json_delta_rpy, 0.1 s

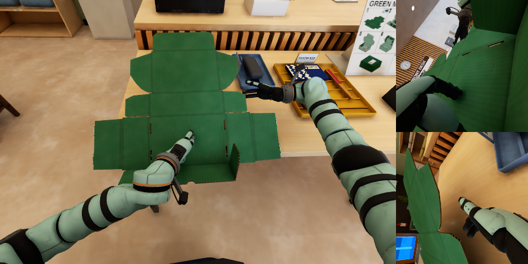R 629 -255 882, -25 95 17, 70 31 -64, 0, tips 54 81 67, 19 68 88, 4 70 94. L 490 -24 799, 53 -3 -85, -66 62 -43, 81, tips 12 11 103, 18 -88 105, 4 -90 105. Base. Head -8 39. Camera 192 -13 1274, 60 -11 -79, -14 -99 3

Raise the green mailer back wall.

{"right": {"position": {"x": 0.7, "y": 12.6, "z": -0.4}, "rotation": {"roll": 1.2, "pitch": 0.0, "yaw": 0.1}}}
